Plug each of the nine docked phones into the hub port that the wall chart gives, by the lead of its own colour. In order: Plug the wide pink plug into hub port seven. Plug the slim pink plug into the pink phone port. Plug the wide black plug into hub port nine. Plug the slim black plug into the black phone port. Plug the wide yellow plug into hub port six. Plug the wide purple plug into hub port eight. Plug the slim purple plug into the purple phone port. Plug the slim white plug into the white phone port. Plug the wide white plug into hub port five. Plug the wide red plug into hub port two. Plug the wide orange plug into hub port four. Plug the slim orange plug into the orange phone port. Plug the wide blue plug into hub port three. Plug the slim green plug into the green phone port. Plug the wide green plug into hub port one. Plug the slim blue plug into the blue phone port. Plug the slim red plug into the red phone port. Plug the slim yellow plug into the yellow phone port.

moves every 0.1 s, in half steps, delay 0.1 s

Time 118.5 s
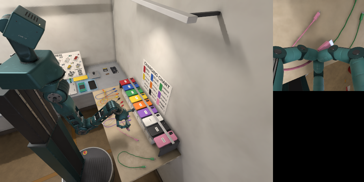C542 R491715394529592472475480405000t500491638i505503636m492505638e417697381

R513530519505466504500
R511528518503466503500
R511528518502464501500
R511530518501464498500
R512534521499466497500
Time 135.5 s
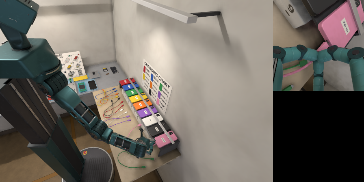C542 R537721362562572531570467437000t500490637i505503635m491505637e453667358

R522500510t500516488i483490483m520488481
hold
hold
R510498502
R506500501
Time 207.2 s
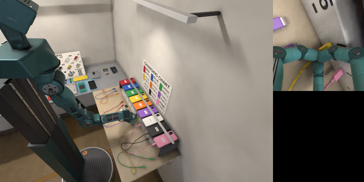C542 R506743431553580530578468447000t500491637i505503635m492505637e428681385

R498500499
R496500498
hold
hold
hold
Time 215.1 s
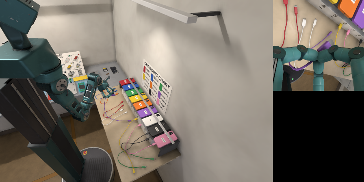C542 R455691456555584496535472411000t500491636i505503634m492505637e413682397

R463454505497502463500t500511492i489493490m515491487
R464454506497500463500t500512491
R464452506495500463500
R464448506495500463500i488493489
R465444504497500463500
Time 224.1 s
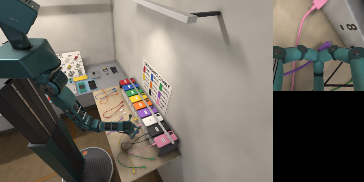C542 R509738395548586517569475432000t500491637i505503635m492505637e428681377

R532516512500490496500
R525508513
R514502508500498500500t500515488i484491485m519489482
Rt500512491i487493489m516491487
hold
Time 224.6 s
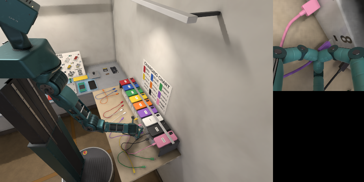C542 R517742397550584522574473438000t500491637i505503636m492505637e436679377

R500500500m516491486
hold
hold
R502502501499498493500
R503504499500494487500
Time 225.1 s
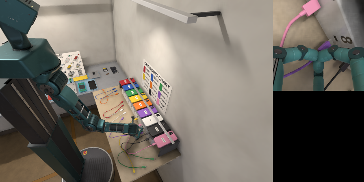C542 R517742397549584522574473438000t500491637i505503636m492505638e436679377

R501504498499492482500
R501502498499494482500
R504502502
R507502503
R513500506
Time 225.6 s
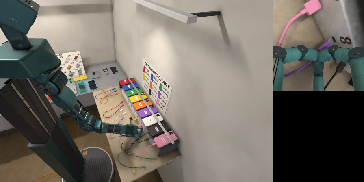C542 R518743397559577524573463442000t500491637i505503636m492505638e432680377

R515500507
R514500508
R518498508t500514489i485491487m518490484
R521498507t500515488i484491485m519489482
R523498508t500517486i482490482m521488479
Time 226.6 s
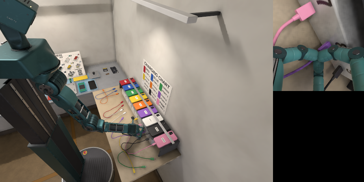C542 R521742399558578524573463442000t500491637i505503636m492505638e436679377

R500500500
hold
R500500500
Rt500514489i486492487m517490484
Rt500513491i487492489m516491486
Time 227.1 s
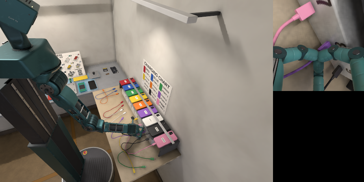C542 R521742399559577524573463442000t500491637i505503636m492505638e435679377

Rt500512491
Rt500508493i492495492m511494490
Rt500500496i501501497m502499495
Rt500494499i508504501m495503499
Rt500493499i509505501m494504499
Rt500493501m493504501
Rt500497501i503502501m497502501
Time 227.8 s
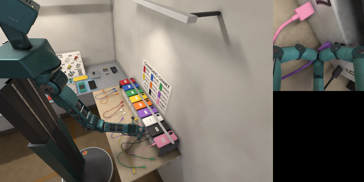C542 R521743399558578524573463442009t500487636i511506636m489506636e435679377

hold
R498498499
R491492496
R483486490500498500500
R471476487500494500500
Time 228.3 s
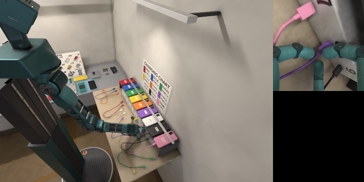C542 R519741398558578524573463442016t500483637i514508637m486508637e433680377

R460472491499490502500
R447480520497482505500
R435492550496476509500
R430498567493472510500
R427500572493468510500
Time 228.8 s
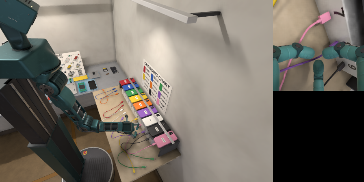C542 R507737402552580530581465453016t500484637i514508637m486508637e426682378

R427500572495468511500
R429498569496468509500
R427502568497468507500
R429506569497468505500
R438518559497472505500
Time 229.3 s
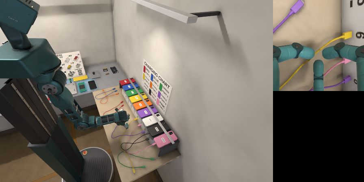C542 R487737421535586538593470480016t500484637i514508637m486508637e419683381

R450526547497476507500
R470522528498484510500
R487510514498492510500
hold
hold
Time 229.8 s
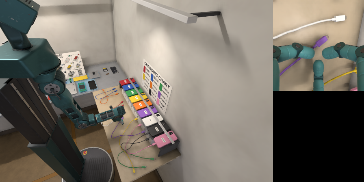C542 R476742432522589540597476498016t500484637i514508637m486508637e419683384

R500500500
hold
R500502500500498500500
R502504501501492498500
R502506501502486496500
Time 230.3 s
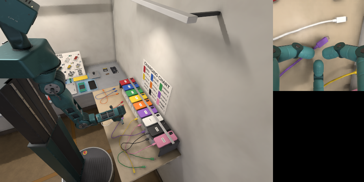C542 R475742432521589540597477499016t500484637i514508637m486508637e419683384

R504508502502482496500
R503510503501480494500
R504512506502482492500
R503516508502486490500
R504518511501492498500
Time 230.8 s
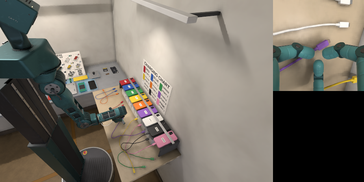C542 R476744433519587545595472514016t500484637i514508637m486508637e421683385

R502518510497498505500
R504512506497500507500
R501510503497500507500
R501508503497500505500
R501508503497500505500
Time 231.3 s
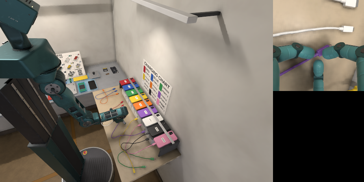C542 R477748435515588544595475518016t500484637i514508637m486508637e425682387

hold
hold
R499502502t500504500i497499500m503498500
Rt500506500i496497500m505497500
R500504500
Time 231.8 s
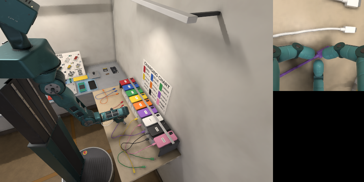C542 R477749436513589543596477518015t500485637i514508637m486508637e427681388

R500504500t500504497i494496496m506497496
Rt500507495i490494493m509495493
Ri492495494
hold
Ri496498498m508496495
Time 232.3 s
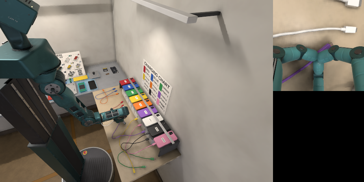C542 R477750436513589543596477518002t500490636i506503633m491505635e427681388

Rt500505498i497498499m507496496
Rt500504498i498499500m506497497
Rt500503498i499499500m505497497
Rt500504497i498499499
R502494501502504501500t500509494i492496494m511493491
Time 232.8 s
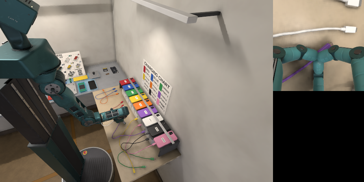C542 R477750435513589543596477518001t500490636i506503634m491505636e427681388

R504484500502508501500t500514490i486492488m517490485
R513470495501516498500
R520462489501524498500t500511492i489494491m515492488
R525460485503530497500
R529462485503534497500t500512492
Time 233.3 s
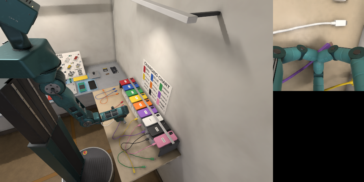C542 R480744435519589542597476507001t500491637i505503634m491505637e425682386

R533466485503534497500
R535468485503532497500
R535470485503530497500t500512491m515491487
R535472485503532497500
R533472485503532497500
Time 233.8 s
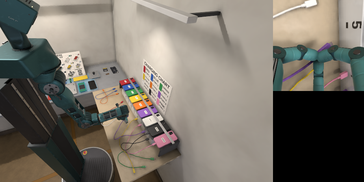C542 R489734430533587537594474477000t500491637i505503634m491505637e424682384

R533470485503530497500
R536470484503530497500
R538470484503532497500
R536472488502530496500
R533476491501526498500
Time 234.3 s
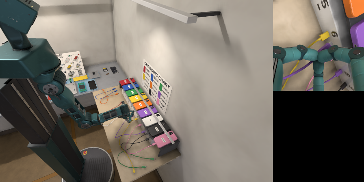C542 R500726425546585527581473447000t500491637i505503634m491505637e425682384

R528482497501518498500
R522490501501508498500
R512496503
hold
R500500500500500500500
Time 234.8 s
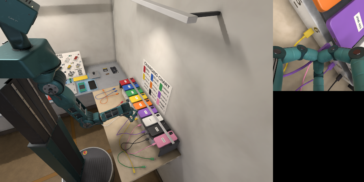C542 R506722424549584522574473438000t500491637i505503634m491505637e428681384

hold
hold
R502500501498500504500
R506500501496498505500
R510500502
R507500503
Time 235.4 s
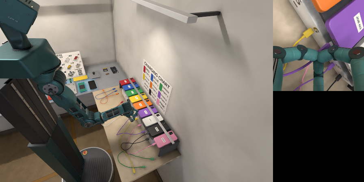C542 R507723425547586521575473439000t500491637i505503634m491505637e429681385

R509500504
R511500505
R513500506
R515500507t500513490i487493489m517490485
R518500508t500515489i485492487m519489483
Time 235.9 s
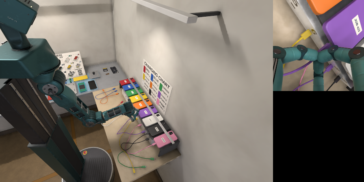C542 R508723425547586521575474440000t500491637i505503634m491505637e432680386

R520498509t500516487i484491485m520488481
hold
hold
R507498503
R504500502
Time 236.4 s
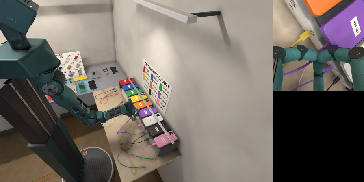C542 R509723426547586521575473440000t500491637i505503634m491505637e433680386

R500500500
R499500497
hold
R498500499t500513490i487493489m517490485
Rt500512491i489493490m515491487
hold
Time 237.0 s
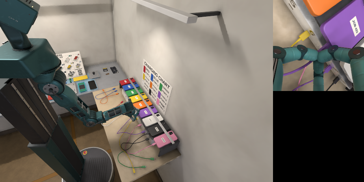C542 R509723426547586521575473440000t500491637i505503635m491505637e432680386

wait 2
Rt500511492i490494491m514492488
Rt500504495i497498496m507496493
Rt500496499i505503501m498501498
Rt500494500i508505502m495503500
Rt500493500m494503500
hold
Rt500499500m498501500
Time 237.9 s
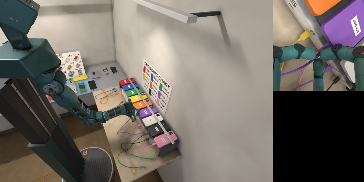C542 R509723426547586521575473440012t500485636i511507636m488507636e432680386

hold
R496496498
R487488494
R472480489500498500500
R454474490499496502500
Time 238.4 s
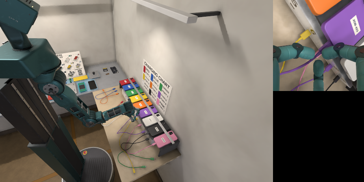C542 R508722425547586521575473440015t500484636i513508637m486508636e431680385

R444480512498494504500
R442496550498490504500
R443520571498488504500
R448544571498488504500
R448564560500488504500
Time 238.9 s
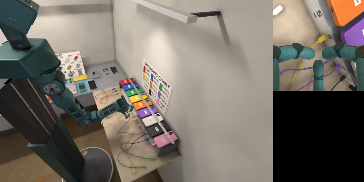C542 R494719433544587523580474445015t500484636i513508637m486508636e424682386

R450572552500488504500
R454568547500488504500
R459560541500488504500
R468548532501492503500
R477534522499494502500
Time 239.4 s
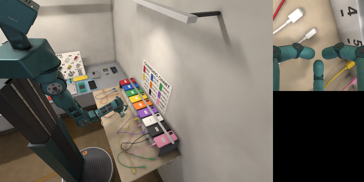C542 R481737447538589526586477454015t500484636i513508637m486508636e419683388

R486518511
R496506505
hold
hold
R507514503
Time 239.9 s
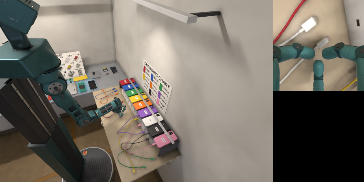C542 R477742450536589527587477457015t500484636i513508637m486508636e419683388

R514526508502498501500
R514528508
R513522506
R507518503
R504512502
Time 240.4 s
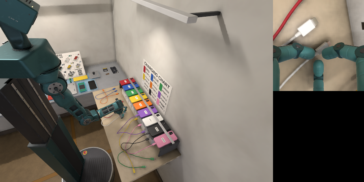C542 R480748452536589528588478457015t500484636i513508637m486508636e422682390

R500506500
R500502500
hold
hold
R500502500t500505500i496498500m504498500
R500504500
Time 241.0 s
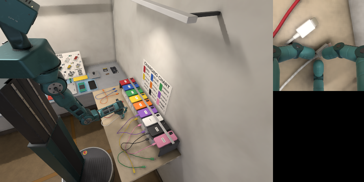C542 R481749452536589528588478457014t500485637i513507637m487508636e423682391

Rm504498500
R499504502t500503498i496497497m504498498
R499504502t500507495i490494492m510494493
R500504500500500500500t500508494i489493491m511494491
Ri493496496m510494492
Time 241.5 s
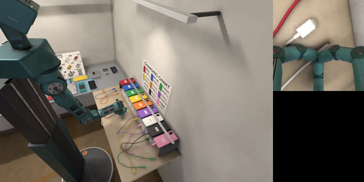C542 R481750452536589527588478458002t500490635i506503633m491505635e423682391

Rt500506496i495497497m508496494
Rt500506497m507496495
Rt500505497i496498498
Rt500506497
R499500502t500510493i490494492m513492489
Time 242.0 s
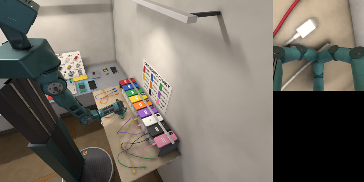C542 R481750452536589527588477458001t500490636i506503633m491505636e423682391

R499498502t500514489i485491487m518490484
R500494500t500513490i486492488m517490485
R500490500t500511493i490494492m514492489
R500488500
R500490500t500511492i489494491
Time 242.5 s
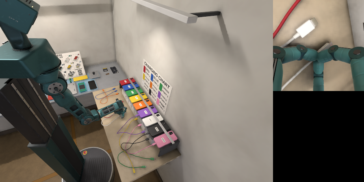C542 R480748452536589527588478457001t500490636i505503634m491505636e423682391

Rm514492488
R500498500
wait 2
R497494505501502498500
R494484513501506498500
R487460523500508500500
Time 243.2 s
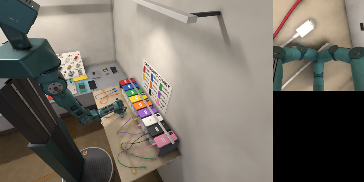C542 R480746453537589527587477456001t500490636i505503634m491505637e422682390

R479436532500508500500
R475420541500510500500
R471414544500514500500t500512491i488493490m515491487
R470410546502518496500t500514490i486492488m517490485
R468408545503520495500t500515489i485491486m518489483
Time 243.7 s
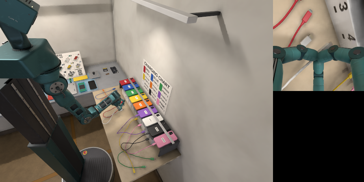C542 R475729462539589524583477449001t500490636i505503634m491505637e420682393

R465406539507516490500i485491487
R462406531509510484500t500512491i488493490m515492487
R461410517509512480500m516491486
R465414510510518478500m515492487
R467428505509524476500
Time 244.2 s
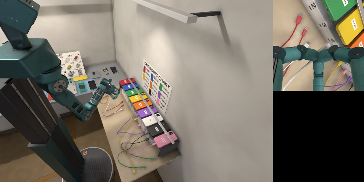C542 R466704471553582522571471436000t500491637i505503635m491505637e417682397

R473440501507526475500
R477448498507524475500
R478448496505524474500
R475442493504520471500
R471432491504516467500
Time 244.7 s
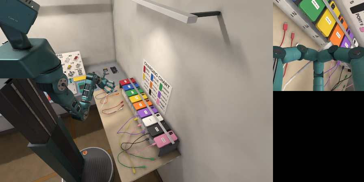C542 R459687471574566513547462420000t500491637i505503635m491505637e411682398

R471420487505512465500
R473412483503510464500t500513491i487493489m516491486
R483408475502514468500
R493408468501520470500t500514489i486492487m517490484
R503410464500526471500t500516488i484491485m519489482
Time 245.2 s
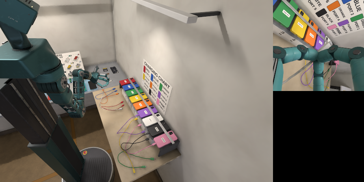C542 R452664466592539505524454414000t500491637i505503635m491505637e405681403

R509416460498528475500t500516487i483490484m520488481
R509418460496528476500
R502420461495528473500
R496422461495528473500
R490422460494528475500
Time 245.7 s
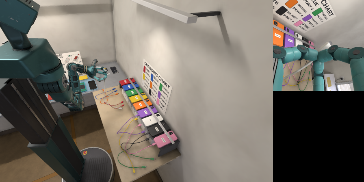C542 R454640455597516481491451413000t500491637i505503635m491505637e401677414

R486422458493528477500
R486424458492526479500
R486428458493520481500
R488434459495514487500
R494440460497514492500
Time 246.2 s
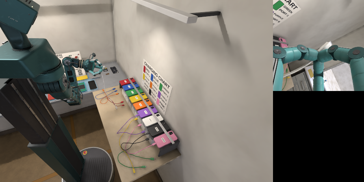C542 R450619443591495459462450422000t500491637i505503635m492505637e397671423

R500446462497518497500t500515488i484491485m519489482
R505462465498524499500t500513491i488493490m515491487
R512482470500528500500
R519504473500530500500
R528520473500528500500i487493489m515491486
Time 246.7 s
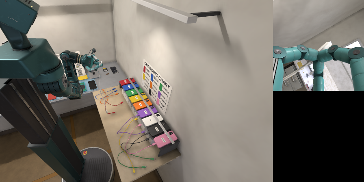C542 R450607432580492441445450433000t500491637i505503635m492505638e399665432

R534534474500520500500
R539544476500514500500
R542554480503508503500
R543560482507500508500
R542560486511492509500t500514489i486492487m517490484
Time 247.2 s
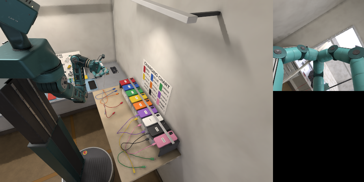C542 R459617426570492429436450442000t500491638i505503635m492505638e406671425

R538556489512488512500t500516488i484491485m519489482
R531546490510490511500t500517486i482490483m520488480
R527534490506492507500
R520524494503494503500t500516488i484491485m519489482
R515516496t500513490i487493489m516491486
